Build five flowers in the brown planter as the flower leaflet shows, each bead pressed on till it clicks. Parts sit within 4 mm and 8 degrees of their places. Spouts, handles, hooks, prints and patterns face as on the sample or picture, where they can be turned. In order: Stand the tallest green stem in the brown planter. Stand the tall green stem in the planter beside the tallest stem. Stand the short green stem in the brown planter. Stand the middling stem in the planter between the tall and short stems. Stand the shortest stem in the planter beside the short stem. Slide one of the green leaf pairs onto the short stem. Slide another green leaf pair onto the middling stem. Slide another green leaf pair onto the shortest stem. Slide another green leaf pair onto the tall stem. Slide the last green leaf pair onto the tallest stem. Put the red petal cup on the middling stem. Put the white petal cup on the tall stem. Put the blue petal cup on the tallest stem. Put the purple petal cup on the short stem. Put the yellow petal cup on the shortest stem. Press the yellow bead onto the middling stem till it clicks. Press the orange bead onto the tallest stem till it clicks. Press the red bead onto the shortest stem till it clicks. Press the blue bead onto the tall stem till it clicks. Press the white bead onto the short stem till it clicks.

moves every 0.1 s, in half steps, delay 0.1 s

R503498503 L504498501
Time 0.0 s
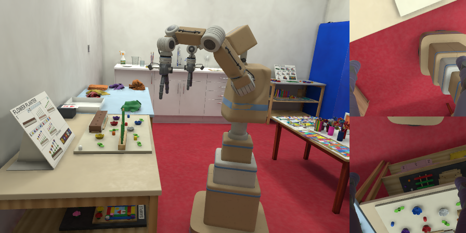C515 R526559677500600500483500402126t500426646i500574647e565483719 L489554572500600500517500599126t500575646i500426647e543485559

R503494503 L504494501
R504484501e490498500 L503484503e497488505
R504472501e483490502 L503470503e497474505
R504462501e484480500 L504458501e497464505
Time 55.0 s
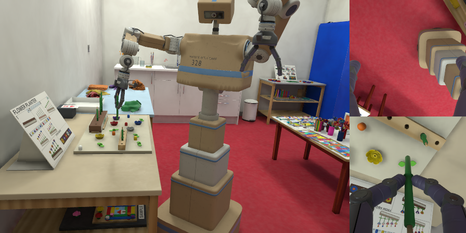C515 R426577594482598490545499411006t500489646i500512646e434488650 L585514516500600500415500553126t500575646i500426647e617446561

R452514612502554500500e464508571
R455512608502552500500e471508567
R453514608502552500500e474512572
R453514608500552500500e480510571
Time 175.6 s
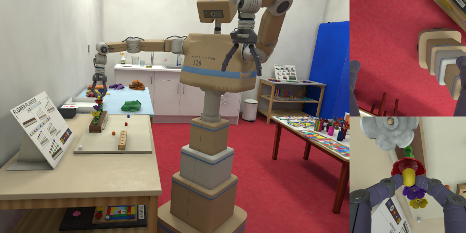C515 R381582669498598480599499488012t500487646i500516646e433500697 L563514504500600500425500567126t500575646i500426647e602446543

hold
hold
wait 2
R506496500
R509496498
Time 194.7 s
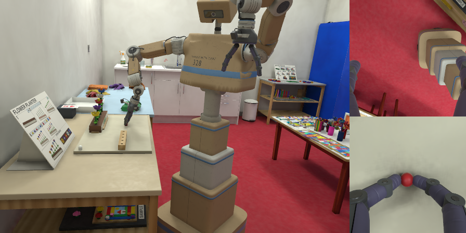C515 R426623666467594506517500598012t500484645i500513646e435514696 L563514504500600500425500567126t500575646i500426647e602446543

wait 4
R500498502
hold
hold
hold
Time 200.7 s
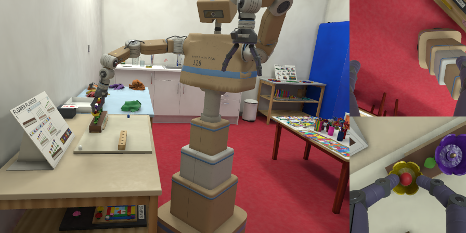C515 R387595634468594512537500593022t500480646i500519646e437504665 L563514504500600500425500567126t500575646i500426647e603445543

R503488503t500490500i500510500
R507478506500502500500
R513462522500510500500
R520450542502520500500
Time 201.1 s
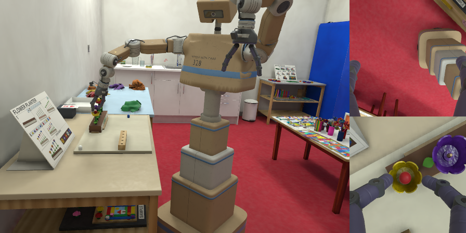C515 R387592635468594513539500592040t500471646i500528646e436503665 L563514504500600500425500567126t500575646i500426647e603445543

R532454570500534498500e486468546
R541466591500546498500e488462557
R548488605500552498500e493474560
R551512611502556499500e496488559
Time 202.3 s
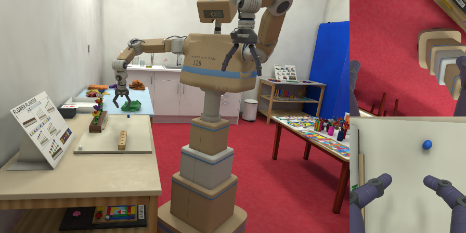C515 R416607700498594534600500504042t500470646i500529646e436504709 L563514505500600500425500567126t500575646i500426647e602446543

R535552577500538500500
R524546551500526500500
R514532526500514500500
R508518510
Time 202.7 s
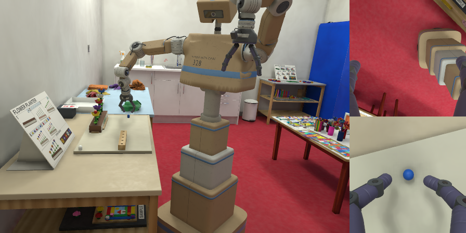C515 R422617712506594534599500483042t500470646i500529646e438508713 L563514505500600500425500567126t500575646i500426647e602446543

R504506501
hold
hold
hold
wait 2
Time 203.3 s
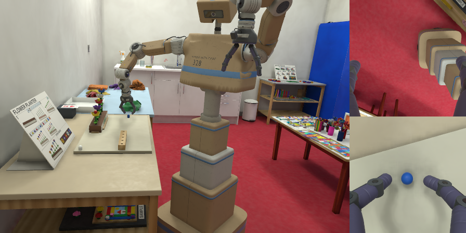C515 R422618712506594534599500483042t500470646i500529646e438509713 L563514505500600500425500567126t500575646i500426647e602446543

R502496499
hold
R502496499
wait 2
R502502500t500505500i500496500
R502506500
R504512501t500505500i500496500
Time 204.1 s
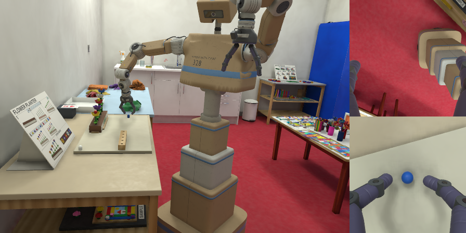C515 R422619712506594534599500483036t500474646i500527646e438509712 L563514505500600500425500567126t500575646i500426647e602446543

R504518501t500505500i500496500
R502514500t500505500i500496500
R502508500t500505500i500496500
Rt500505500i500496500
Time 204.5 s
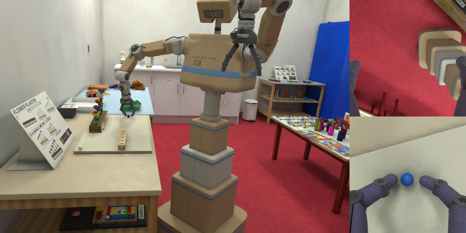C515 R422623712506594534599500483026t500480646i500522646e438511710 L563514505500600500425500567126t500575646i500426647e602446543

Rt500505500i500496500
Rt500505500i500496500
Rt500505500i500496500
Rt500505500i500496500
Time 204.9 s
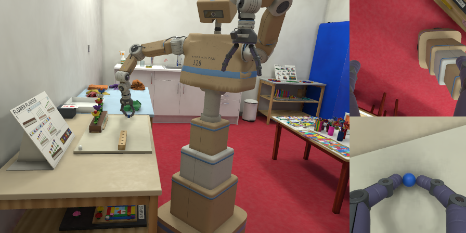C515 R422623712506594534599500483017t500485646i500519646e438512710 L563514505500600500425500567126t500575646i500426647e602446543

Rt500501500i500499500
Rt500506497i500490497
Rt500512494i500482492
Rt500516492i500476489
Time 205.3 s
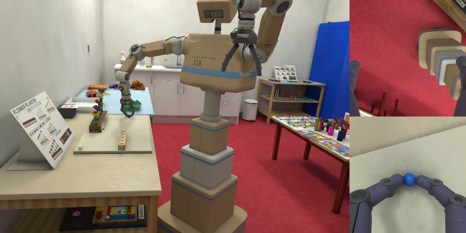C515 R422623712506594534599500483014t500487646i500518646e438511710 L563514505500600500425500567126t500575646i500426647e602446543

hold
Rt500515493
hold
R502496499
R499488498500498502500
R493476494500496502500
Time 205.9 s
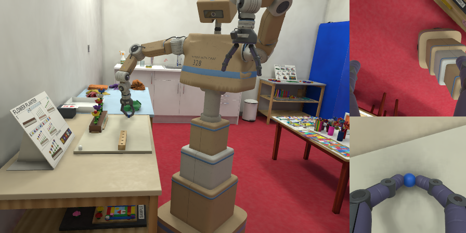C515 R422623712506594534599500483012t500488645i500517646e438511710 L563514505500600500425500567126t500575646i500426647e602446543

R481452487500488500500
R468432480500480500500
R454414470500472500500
R443402463500466500500
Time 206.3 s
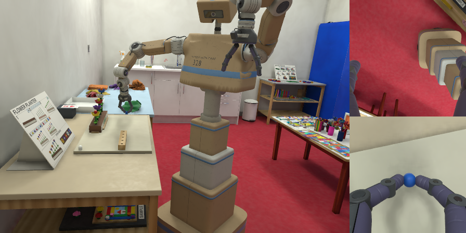C515 R416612709502594534600500494012t500488645i500517646e437505713 L563514505500600500425500567126t500575646i500426647e602446543

R437398462502464500500
R437398464502462500500
R437398462502462500500
R436404459502462500500e490460465
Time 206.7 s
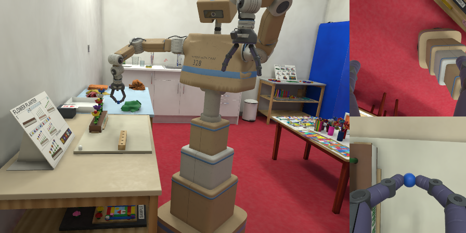C515 R403593701493594533598500518012t500488645i500517646e437499712 L563514504500600500425500567126t500575646i500426647e602446543

R429418455502458500500e486458447
R425436455502456500500e487468443
R434464459501460502500e487488443
R447488466500468502500
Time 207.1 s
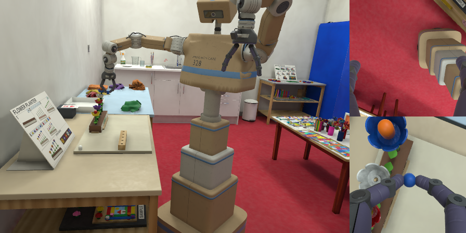C515 R387576692484594530588500547012t500488645i500517646e435491704 L563514504500600500425500567126t500575646i500426647e602446543

R468502480500480502500
R488506491500490502500
R499502498
hold
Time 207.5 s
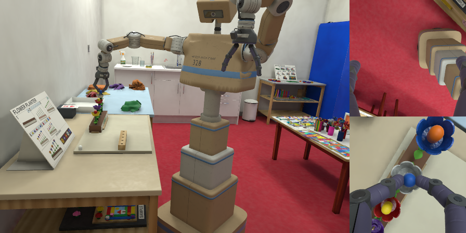C515 R379576687479594527579500561012t500488645i500517646e433491698 L563514504500600500425500567126t500575646i500426647e602445543

hold
hold
hold
R506496501
hold
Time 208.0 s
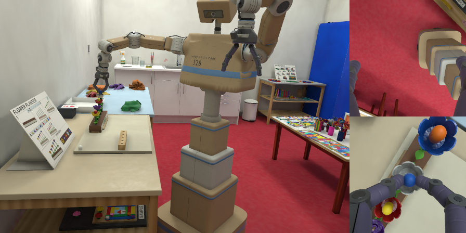C515 R379576687479594526579501561012t500488645i500517646e433492698 L563514504500600500425500567126t500575646i500426647e602446543

hold
hold
R504498501
R502500499502500499500
R500502498
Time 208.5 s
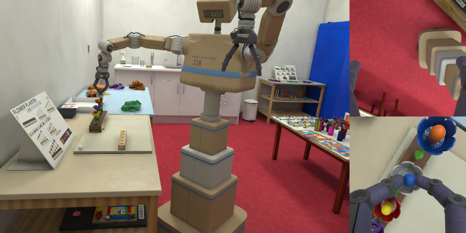C515 R379577687479594527579500561012t500488645i500517646e433492697 L563514505500600500425500567126t500575646i500426647e602446543

R500506498
R502510500
R504512501
R503512503
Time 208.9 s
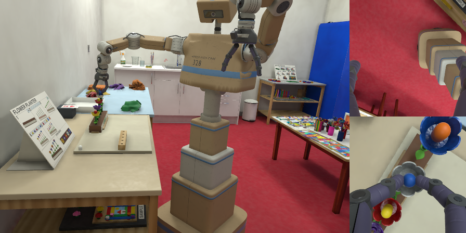C515 R378579687480594528579499561012t500488645i500517646e433493695 L563514504500600500425500567126t500575646i500426647e602446543

R503510503
R504508501
R503510503
hold
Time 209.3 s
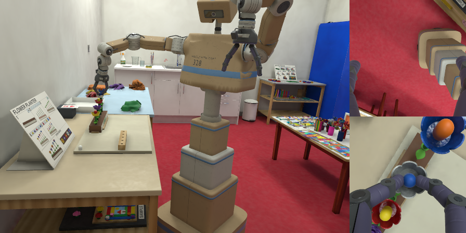C515 R378581686479594527579500561012t500488645i500517645e433494695 L563514504500600500425500567126t500575646i500426647e602445543

hold
R503500503
R503496503
hold
R503498503
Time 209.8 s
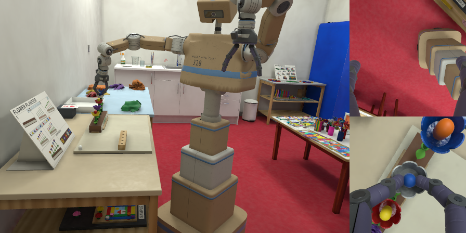C515 R378581686479594527579500561012t500488645i500517645e433494695 L563514504500600500425500567126t500575646i500426647e602446543

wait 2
Rt500508497i500488496
R504496501t500501500i500499500
Rt500498500i500502500
R504496501t500497500i500503500
R504490501
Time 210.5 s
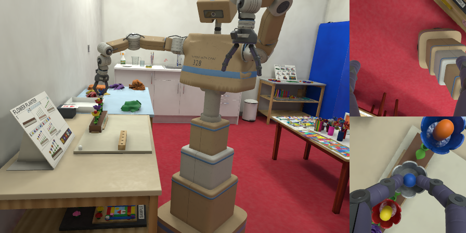C515 R378581686479594527579499561015t500486646i500518646e433494695 L563514504500600500425500567126t500575646i500426647e602446543

R504484501t500498500
R504486501t500496500
Rt500496500i500499500
Ri500500501
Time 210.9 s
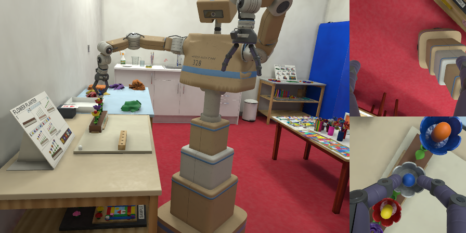C515 R378579687479594527579500561020t500483646i500520646e433493696 L563514505500600500425500567126t500575646i500426647e602446543

Rt500498500
R504494501t500493500i500506500
R504486499500500502500t500490500i500509500
R506478493
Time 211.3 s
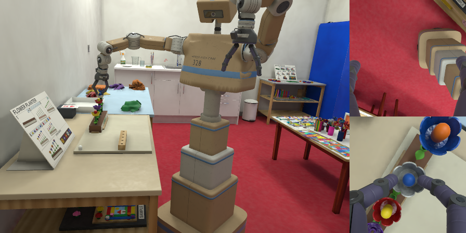C515 R378578687479594527579500561029t500477646i500522647e433493696 L563514504500600500425500567126t500575646i500426647e602446543

R509472471
R512468445
R515482421
R516498411i500501500
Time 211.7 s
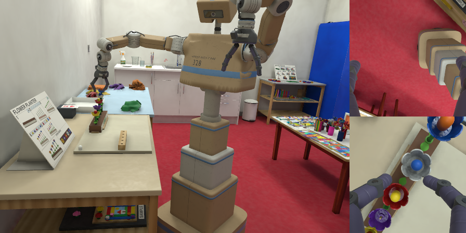C515 R380573676479594527579500561042t500470646i500529647e433490689 L563514505500600500425500567126t500575646i500426647e602446543

R516506428
R511506455e505502448
R507502479e504498468
Re502500484
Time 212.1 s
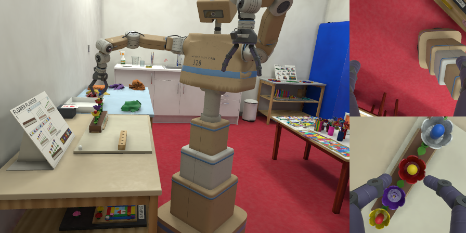C515 R382575664479594528579500561043t500470646i500529647e433491679 L563514504500600500425500567126t500575646i500426647e602445543

hold
R503498503
hold
B504504503
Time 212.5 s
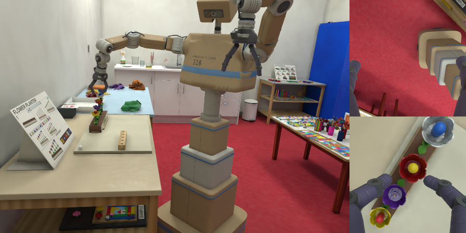C515 R382575664479594527579500561043t500470646i500529647e433491678 L563514504500600500425500567126t500575646i500426647e603445543

B511511507
B519518512
B526525517
B531530521
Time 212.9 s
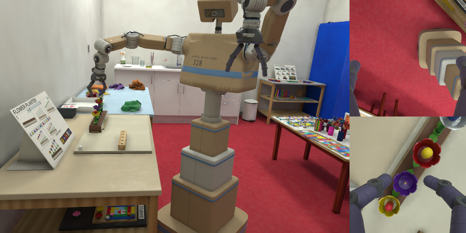C515 R381575651478594526577500563043t500470646i500529647e433491669 L567514497500600500424500564126t500575646i500426647e605446537

B534533523
B536535524
B536535524
B535534524
